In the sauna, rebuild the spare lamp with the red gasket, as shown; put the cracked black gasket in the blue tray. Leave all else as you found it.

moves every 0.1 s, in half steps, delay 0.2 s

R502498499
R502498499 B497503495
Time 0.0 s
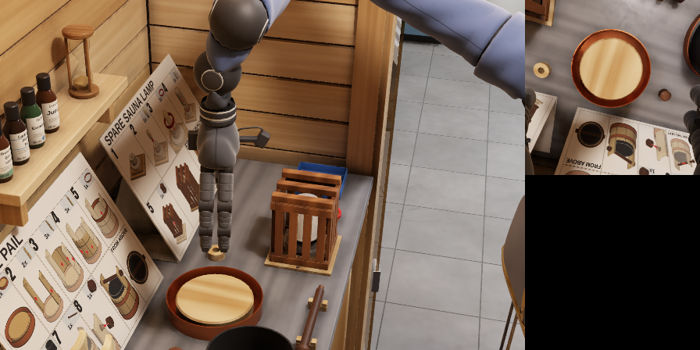C531 R485706570500600500497500400152t500408677i515590678m485590678e528611669

B491511483
B482522467
B473532452
B467541440
B463547432
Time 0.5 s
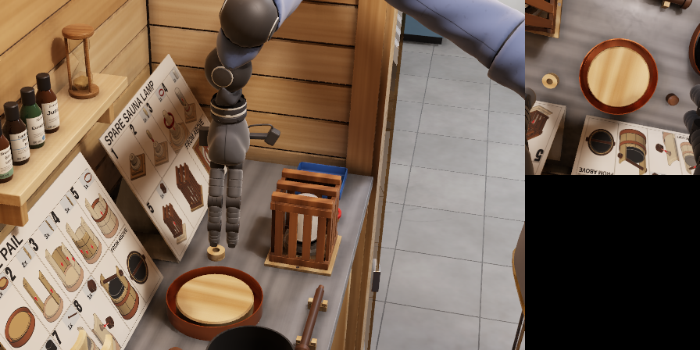C531 R494707576500600500488500401152t500408677i515590678m485590678e546611671

B462549428
B462548429
B465545434
B470538445
B477528458
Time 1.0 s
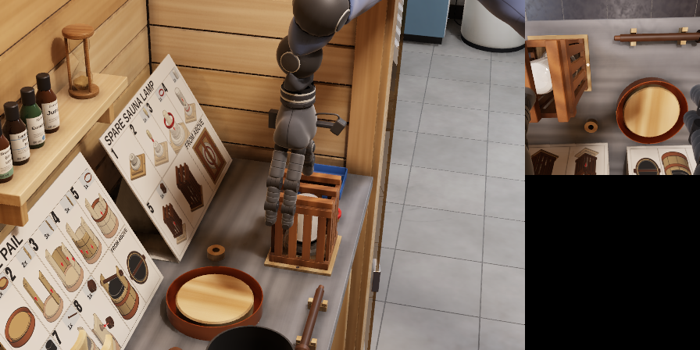C531 R524706589500600500464500407152t500408677i515590678m485590678e596611668

B485516474
hold
hold
hold
hold
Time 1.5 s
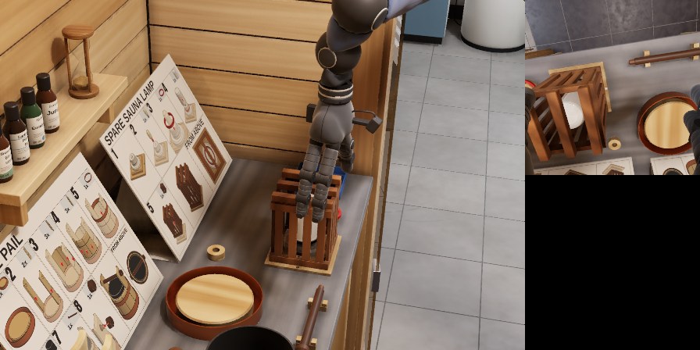C531 R534707593500600500456500410152t500408677i515590678m485590678e614612665

hold
hold
hold
hold
R495500515500498500500t500506500i500494500m500494500e510486501
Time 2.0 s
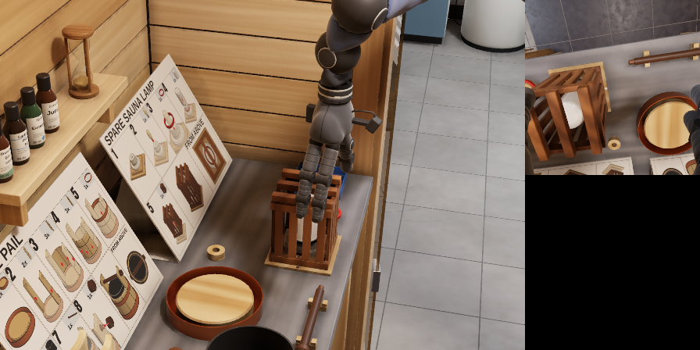C531 R534706592500600501456500410152t500408677i515590678m485590678e614611665

R490500533500494500500t500509502i500497501m500497501e521468499
R482504557500488500500t500516505i500488504m500488504e532448494
R476512574500484500500t500502499i500496499m500496499e535436487
R472528582498480501500i500499499m500499499e528442484
R474544578499480503500t500496497i500502498m500502498e515480498
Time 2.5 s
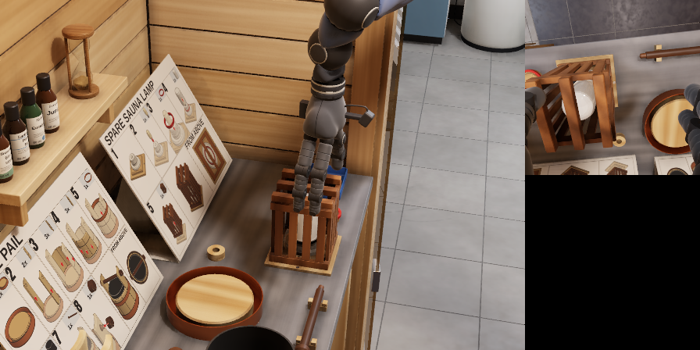C531 R530708604501600500463501407137t500421680i515580681m485580681e619601663

R483560558501482502500t500501499i500499499m500499499e499518510
R489564535501488502500t500514503i500489502m500489502e488550522
R495552515501494502500t500502499i500499499m500499499e488550522
R499534503t500509501i500494501m500494501
R502514496t500519501i500486502m500486502
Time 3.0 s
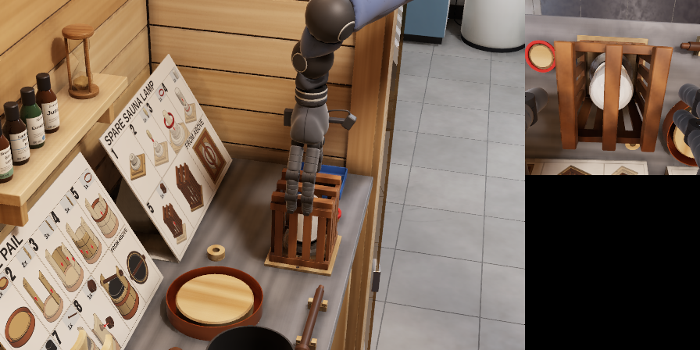C531 R526723618501600500476500403128t500425678i515576680m485576680e619604665

Rt500495499i500503499m500503499
Rt500488498
Rt500485497i500510497m500510497
Rt500494499i500504499m500504499
R501498497t500499500
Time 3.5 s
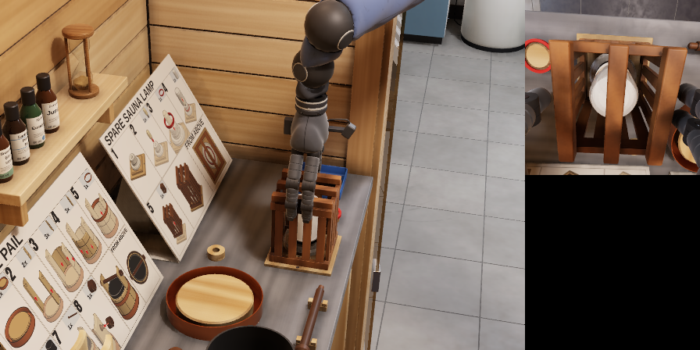C531 R526725617500600500476500403136t500420677i515579678m485579678e619605665

R501496494
Rt500501500m500499500
hold
hold
Rt500504500i500496500m500496500
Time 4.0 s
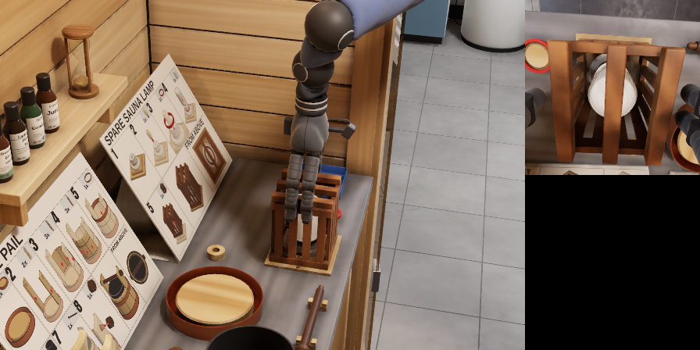C531 R526725617500600500476500403138t500419677i515580678m485579678e619605665

Ri500495500m500495500
Rt500504500i500495500m500495500
Rt500503500i500495500m500495500
Ri500495500m500495500
Rt500502500i500495500m500495500
Rt500503500i500495500m500495500
Rt500503500i500495500m500494500
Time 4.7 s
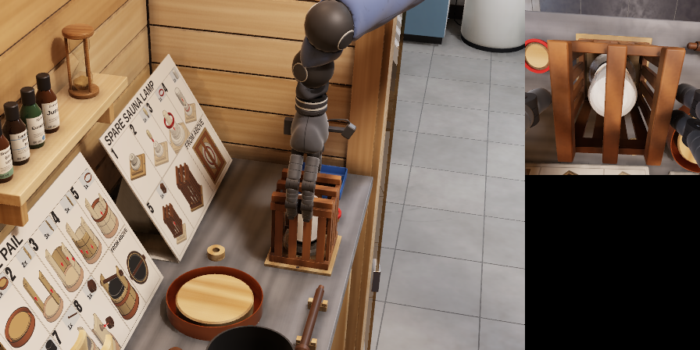C531 R526725617500600500476500403124t500425677i515572678m485571678e619605665

Rt500503500i500495500m500500501
Rt500504499i500499500m500501500
Rt500502500i500497500m500496500
Rt500507501i500492501m500490500
Rt500513502i500486501m500486501
Rt500515501i500486501m500487501
R502494499t500517501i500485501m500485501
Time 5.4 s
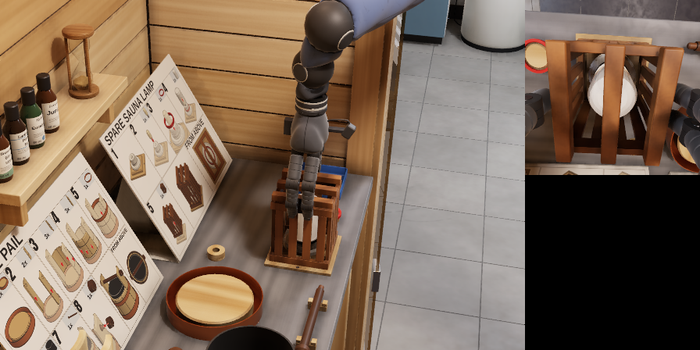C531 R526725617500600500476500403114t500429677i515566678m485567678e619605665

R502480499
R501460497
R501432497
R501410497e517458486
R500390496e520446480
R498382497e521438473
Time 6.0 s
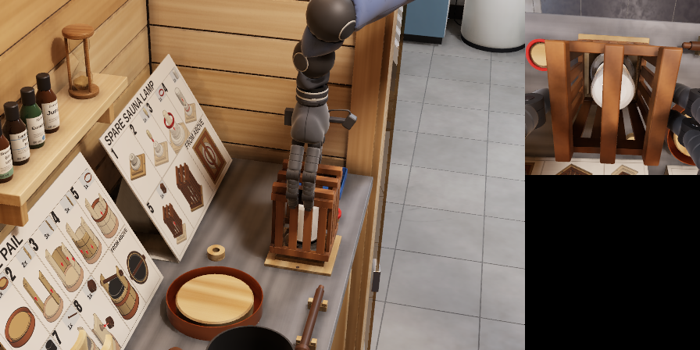C531 R526715617500600500476500403114t500429677i515566678m485566678e622599664

R486384504e516422454
R469394515e503426446
R442422528e476458447
R418458538e447490451
R404496547e428514454
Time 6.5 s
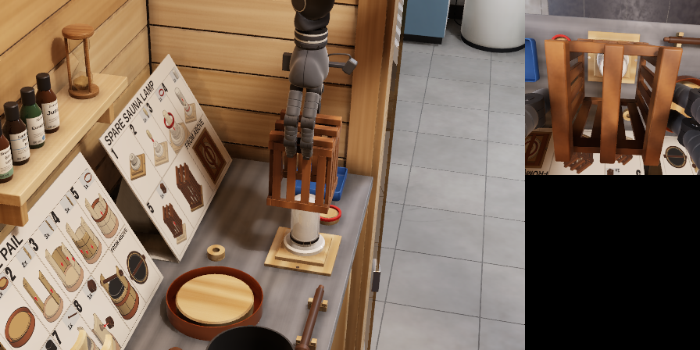C531 R522687619500600500476500403114t500429677i515566678m485566678e624582653

R402520548e420530461
R409544544e420546468
R420564539e426554476
R440584529e437562490
R461598520e449578513
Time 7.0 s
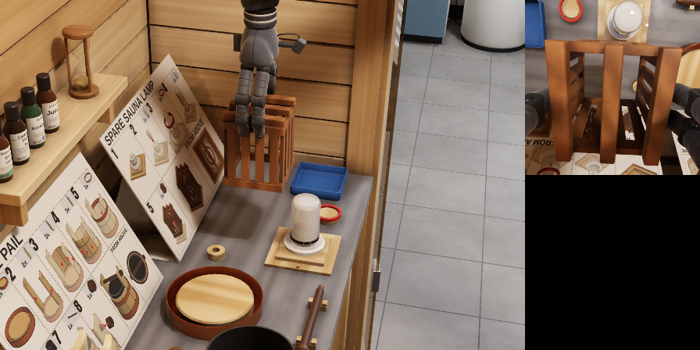C531 R498691631501600499476499403114t500429677i515566678m485566678e605590643

R479608508e465582527
R494608502e475574528
R501592497e483558522
R504570495
R504544495
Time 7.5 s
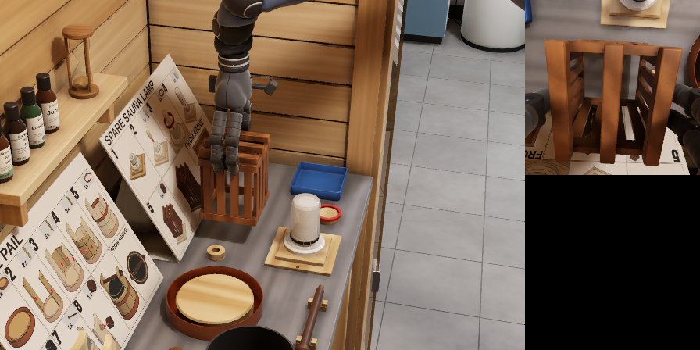C531 R489717636501600500476500403114t500429677i515566678m485566678e597606647

R502526496
R501510497
hold
hold
R502500499500502500500t500513501i500490501m500490501
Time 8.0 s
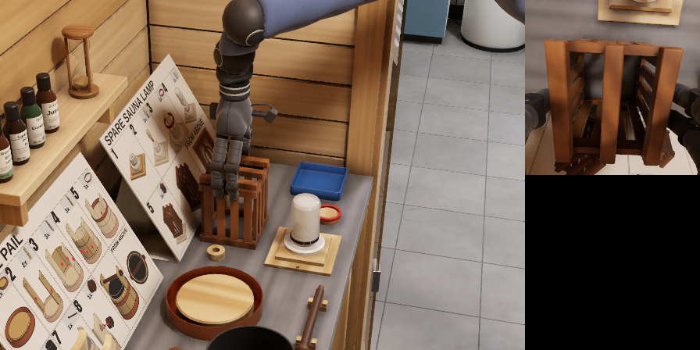C531 R490726635500600500476500403114t500429677i515566678m485566678e596610649

Rt500504500i500497500m500497500
R502500499500502500500t500499500i500501500m500501500
R501498497500504500500t500498500i500502500m500502500
R502488496t500497500i500503500m500503500
R504474495t500496500i500504500m500504500
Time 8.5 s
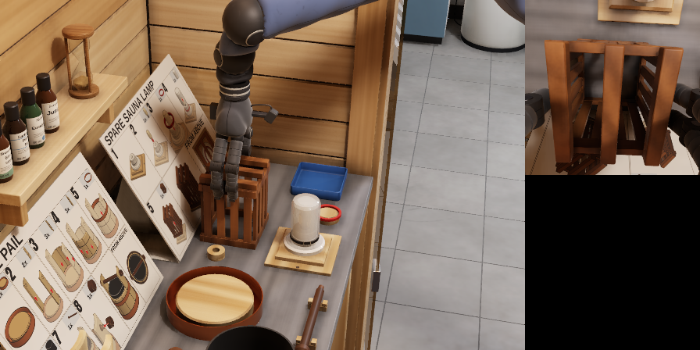C531 R490726635500600500474500403118t500427676i515568678m485568678e596610649

R515452490500502500500t500494500i500508500m500508500
R525436484500508500500t500496500
R540440477500532500500m500504500e530474514
R549456473500556500500e532488525
R552472474499568498500e532502532
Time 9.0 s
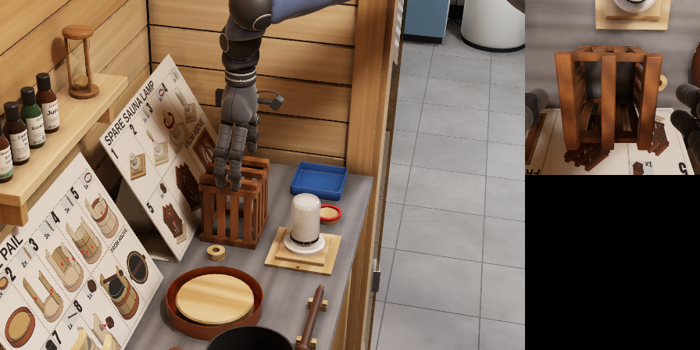C531 R495715633500600500464500407132t500421676i515576678m485576678e602604651

R550482475499570498500e528496522
R548490472499572498500e526488514
R548492472499572498500e523498518
R547496473499570498500e522508524
R548500474499570498500e524494515
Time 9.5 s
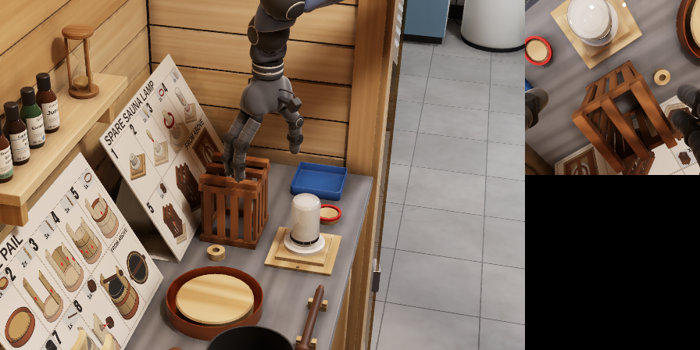C531 R507711626499600500416500446132t500421676i515576678m485576678e611601657

R551502472499570498500e524492515
R553502468499568498500e524508523
R554514470499560498500e522524531
R551524472499548498500e518528529
R536526479499528498500
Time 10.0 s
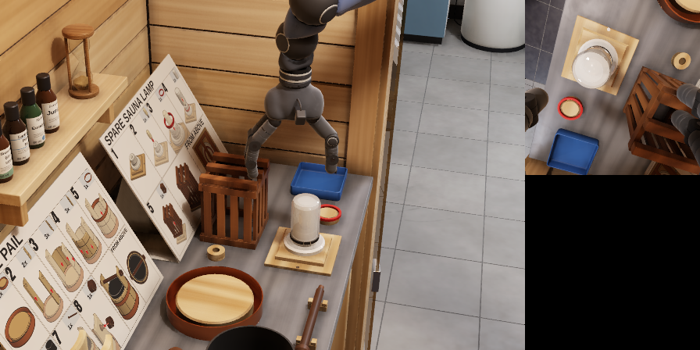C531 R521713619500600500400500505132t500421676i515576678m485576678e618602663

R520524487
R507514493
hold
hold
hold
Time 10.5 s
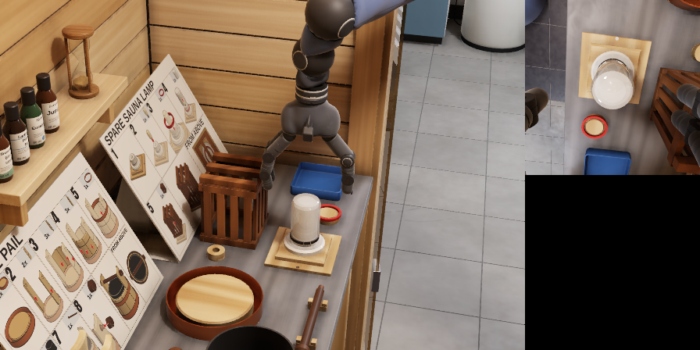C531 R526719617500600500401500517132t500421676i515576678m485576678e620605666

hold
R501512497t500507500i500496500m500496500
R501530497t500515500i500488500m500488500
R501546497i500488500m500488500
R501550497i500488500m500488500e488528508
R502542499t500503500i500488500m500488500
R503526498t500503500i500488500m500488500
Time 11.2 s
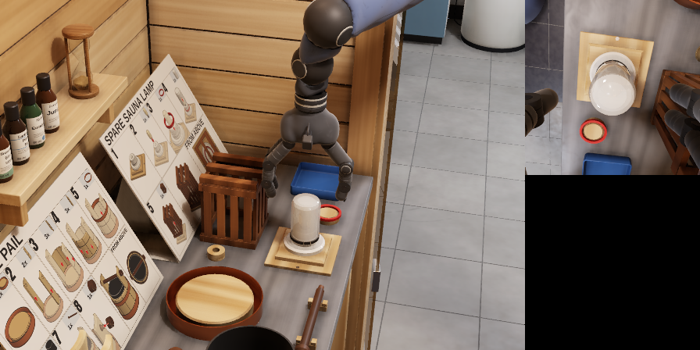C531 R525726617501600500401501517108t500435676i515565678m485565678e618610667

R502514496t500505500i500488500m500488500
Rt500508500i500488500m500488500
Rt500509500i500495500m500495500
Rt500509500i500495500m500495500
Rt500509500m500497500
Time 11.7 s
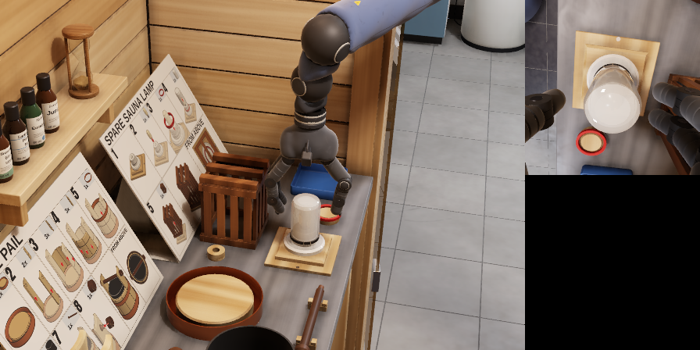C531 R525732617500600500401500517082t500442676i515547678m485547678e617612668

Rt500501500
Rt500506500i500493500m500493500
Rt500501500i500499500m500499500
Rt500508499i500495499m500495499
Rt500505500i500495500m500495500
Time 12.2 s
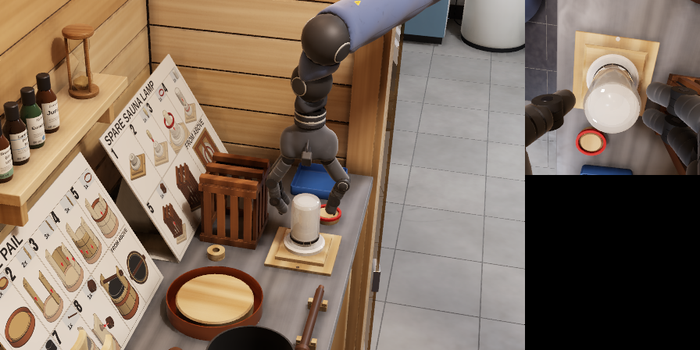C531 R525732617500600500401500517067t500452677i515542678m485542678e617612668

Rt500505500
Rt500504501i500496501m500496501
Rt500505500i500495500m500495500
Rt500505500i500495500m500495500
Rt500501500i500495500m500499500
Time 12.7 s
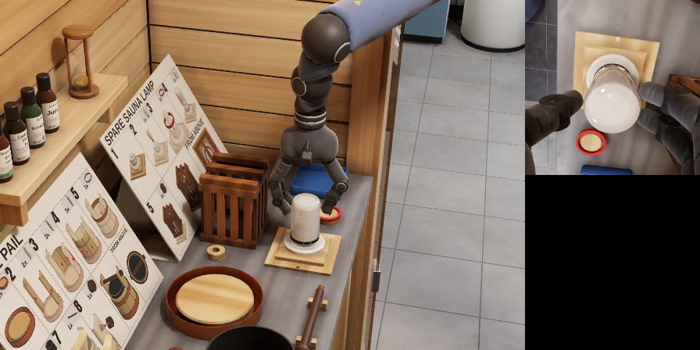C531 R525732617500600500401500517054t500459677i515536678m485536678e617612668

Rt500506499i500496499m500495499
Rt500516496i500489497m500488497
Rt500524493i500483495m500482495
R501496497500496500500t500524493i500482495m500482495
R501496497500490500500t500524493i500482495m500481495
R501496497501476502500
R501496497501458502500i500482495
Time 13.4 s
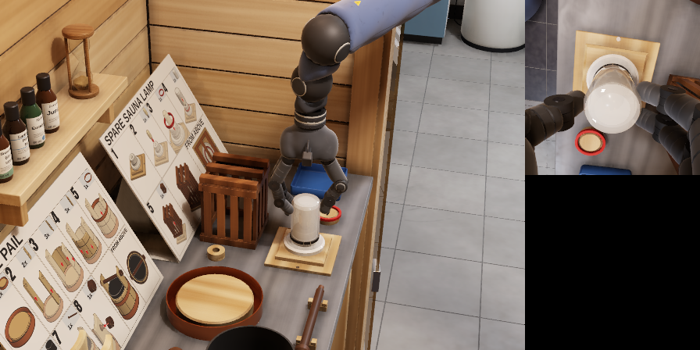C531 R525732617500600500401500514048t500462676i515533678m485533678e617612668

R501496497500436500500e498484489
R501496497500414500500
R501496497501400502500e499476487
R501496497501398502500
R501496497500398500500e498476485
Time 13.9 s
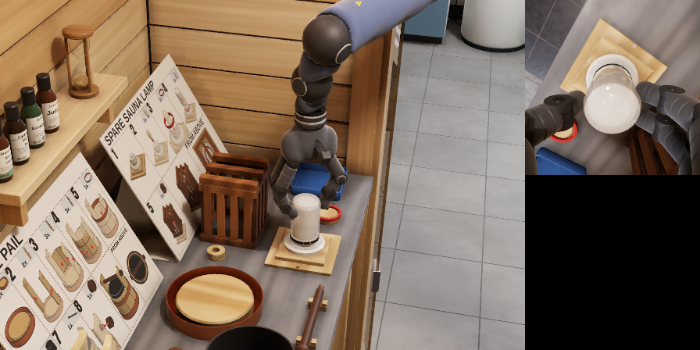C531 R526732617500600500411500454048t500462676i515532678m485533678e617607665

R501496497500398500500
R501496497498398501500e499474484
R501496497498398501500
R500496496499398503500e498474482
R500496496499398503500
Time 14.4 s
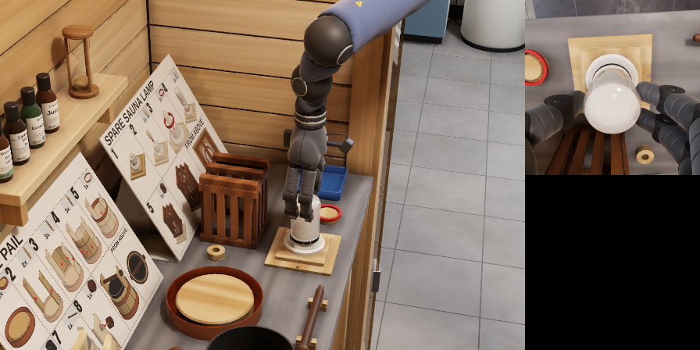C531 R526732617501600500483500401048t500462676i515532678m485533678e616600660

R500496496499398503500e497476481
R500496496498398501500
R500496496500398500500e495474477
R501496494500398500500
R501496494498398501500e494474475
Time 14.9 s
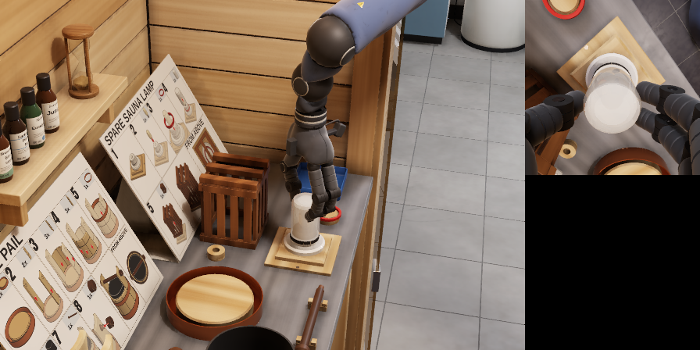C531 R526731617500600500569500427048t500463676i515533678m485533678e616592655

R501496494498398501500
R501498494498396501500e493472471
R500498493498396501500
R500496493498394501500
R502498492498396501500e491476468
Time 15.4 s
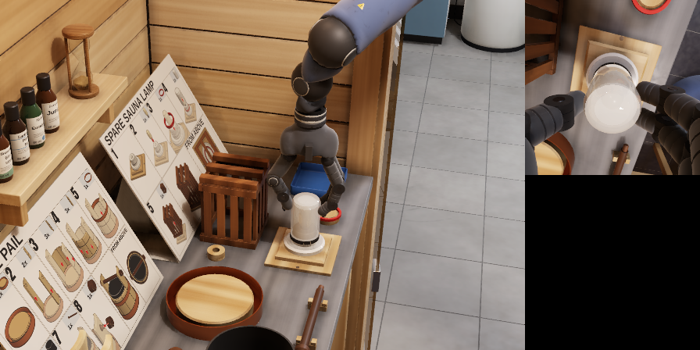C531 R525731617500600500599500512048t500463676i515533678m485533678e615584647

R503498493499400503500
R503498493501402502500e492490484
R503498493500402500500e494502499
R503498493498402501500e496508505
R503498493498404501500e499508506
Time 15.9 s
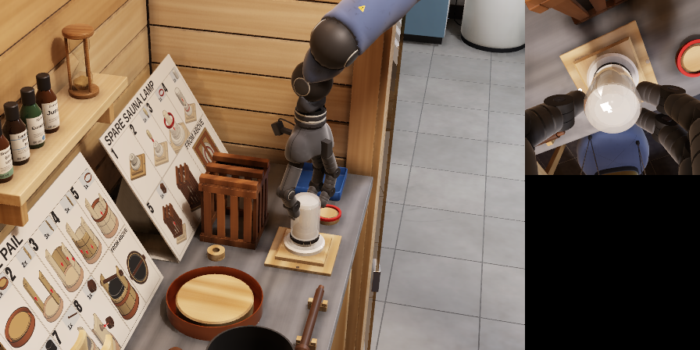C531 R525731617500600501551499586048t500463676i515533678m485534678e613579641

R503498493498408501500e498510508
R501498494498422501500e501522523
R501498494498442501500e501532535
R502498496500470500500
R502498496500490500500e497516514
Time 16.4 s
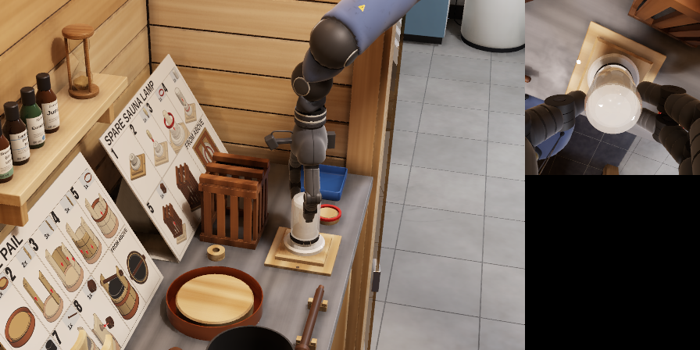C531 R525731617500600500480500598048t500463676i515533678m485534678e614581644

hold
hold
R502498499500500500500
hold
hold
hold
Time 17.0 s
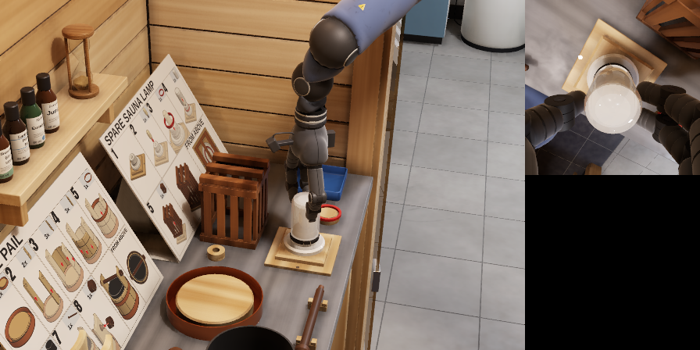C531 R525731617500600501475499597048t500463676i515533678m485534678e614582645

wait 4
R502498496500502500500t500521494i500483495m500482495e498514511
R502498496499504498500t500510498i500492498m500492498e498522520
R502498496t500499500i500500501m500500501e501526523
R502498496500506500500t500498500i500502500m500502500e500528526
R504498495500524500500t500497500i500503500m500503500e503538534
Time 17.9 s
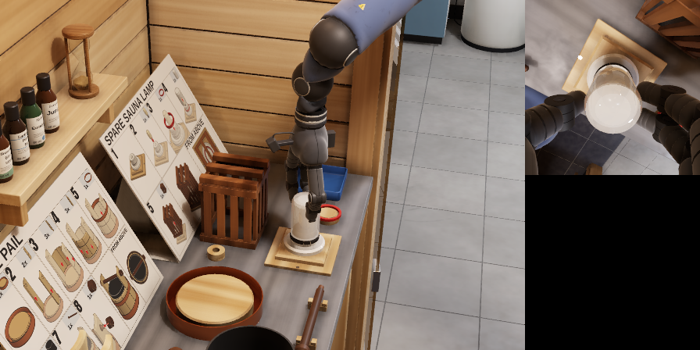C531 R525731617500600500477500597049t500462676i515533678m485534678e615584648

R502498496500546500500t500497500i500503500m500503500
R502498499499572498500t500496500i500506500m500506500
R501498497499592498500i500506500m500505500
R501498497500602500500i500504500e500534526
R501498497502604499500m500501500
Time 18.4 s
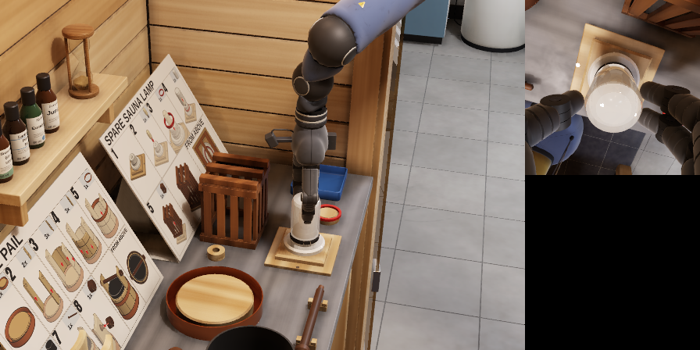C531 R526731617500600500517500599060t500458676i515540678m485540678e616593655

R501496497502604499500
R501498497502602499500
R502498499502602499500e498532520
R500498500500604500500
R501496497500604500500e500532519
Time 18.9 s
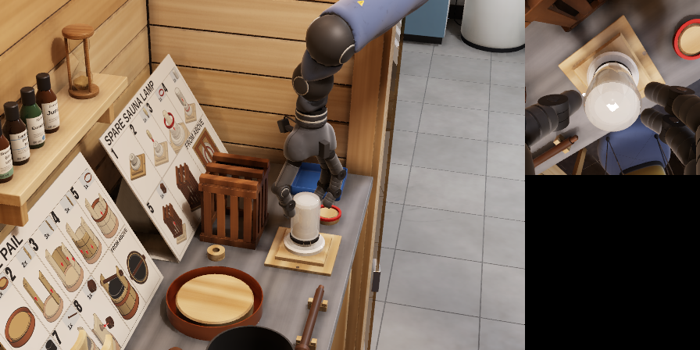C531 R526731617500600500589500545063t500457676i515542678m485542678e617600661

R501498497499604498500
R501496497501602497500e495532515
R501498497502600499500e496528512
R501496497502600499500
R501498497500600500500e499526513
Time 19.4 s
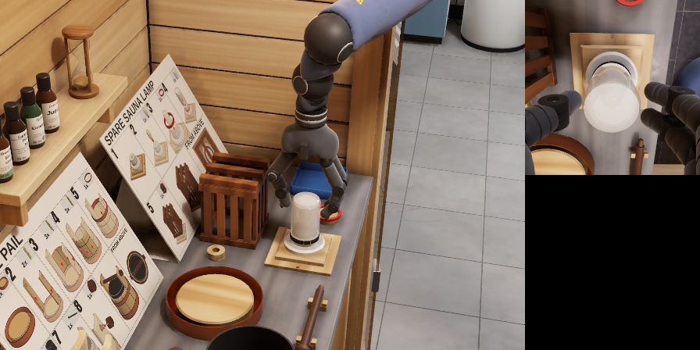C531 R526731617500600500589500455063t500457676i515542678m485542678e617607665

R501498497500598500500
R501498497502598499500
R502498499501598497500e496532512
R501496497499598498500
R502498499500600500500e500526512
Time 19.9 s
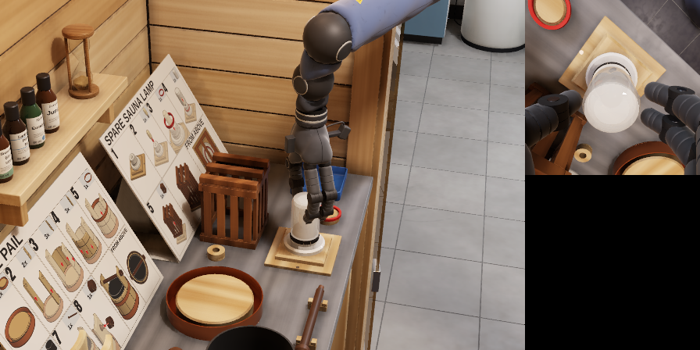C531 R526731617500600500520500402063t500457676i515542678m485542678e617614669

R502498499500600500500
R501496497502600499500e498522508
R500498496502598499500
R501498497500598500500e497522507
R501498497500592500500e500512504
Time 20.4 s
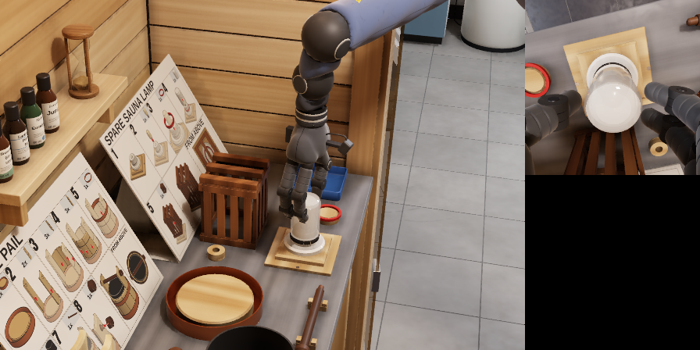C531 R526731617500600500435500424063t500457676i515542678m485542678e617620671

R503498498500576500500e500484493
R502498496500552500500e499470487
R500494496500526500500
R501496497
hold
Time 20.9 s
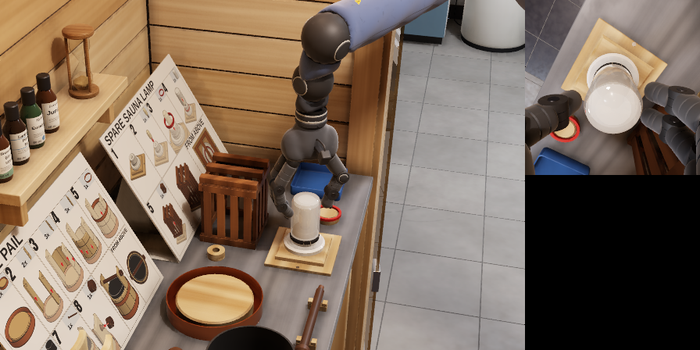C531 R526731617500600500402500480063t500457676i515542678m485542678e617616670

hold
hold
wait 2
R501496497
hold
hold
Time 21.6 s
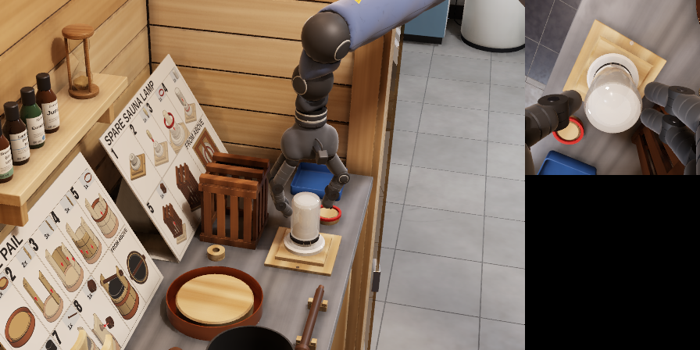C531 R526731617500600500402500480063t500457676i515542678m485542678e617616670

Rt500502501i500497500m500497500
Rt500505501i500495500m500495500
Rt500505500i500495500m500495500
Rt500506500i500495500m500495500
Rt500502500i500495500m500494500
Rt500501500i500495500m500494500
Rt500503499i500499499m500498499
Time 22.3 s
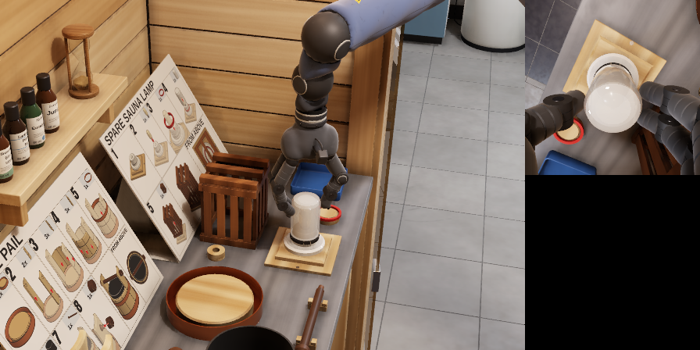C531 R526731617500600500402500480052t500461677i515536678m485535679e617616670

Rt500509498i500495499m500495499
Rt500515497i500491498m500491498
Rt500517495i500489497m500488497
R501496497500498500500t500516496
R500496496500482500500t500516496i500488497m500488497
R500496496500462500500e500490496
R501496497500436500500
R501496497500414500500e499482491
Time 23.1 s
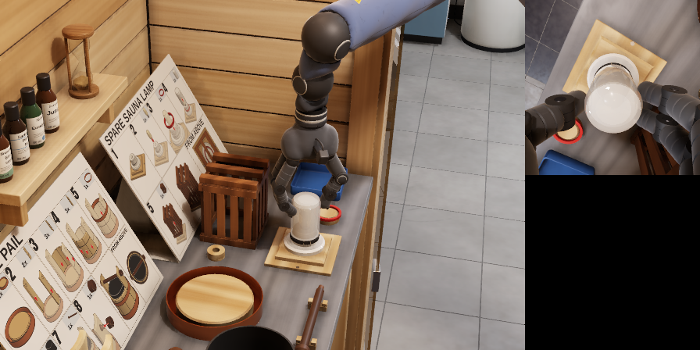C531 R526731617500600500404500472048t500463677i515534678m485534678e617615669

R500496496498402501500
R500494496498400501500e500478488
R500496496501400502500
R501496494501400502500
R501494494498400501500e500478488
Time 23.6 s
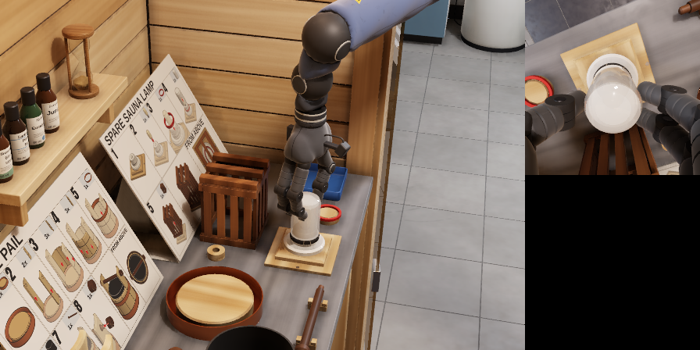C531 R526731617500600500453500412048t500463677i515534678m485534678e617609666

R501496494498400501500
R501496494499400503500e498474485
R501494494501400502500
R501496494500398500500
R501496494498398501500e498478482
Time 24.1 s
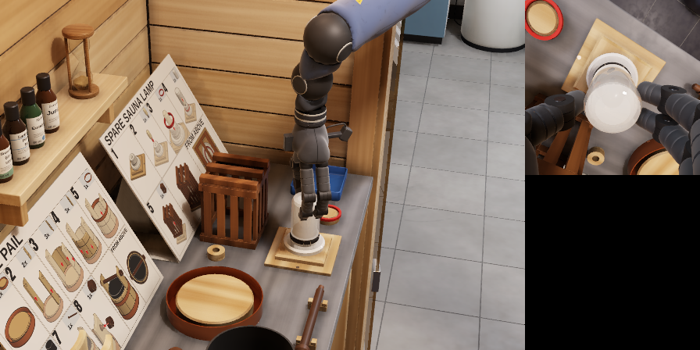C531 R525731617500600500540500408048t500463677i515534678m485534678e617602662

R501496494498396501500
R501496494498396501500
R501496494500396500500e494474480
R501496494500396500500
R503496493500394500500e496470474
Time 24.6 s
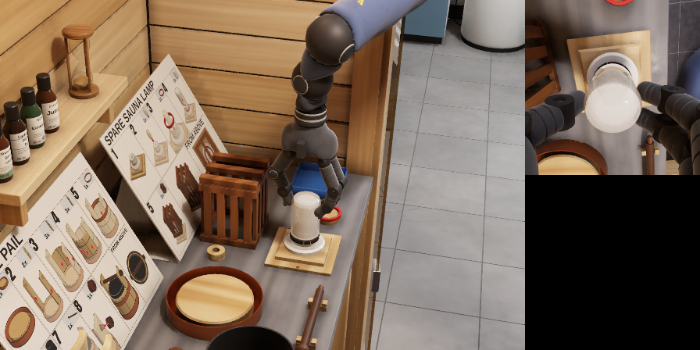C531 R525730617500600500597500477048t500463677i515534678m485534678e616595657

R504496495498394501500
R503496493498396501500e496472474
R501496494498396501500
R501496494500396500500
R504496495501394502500e492474469
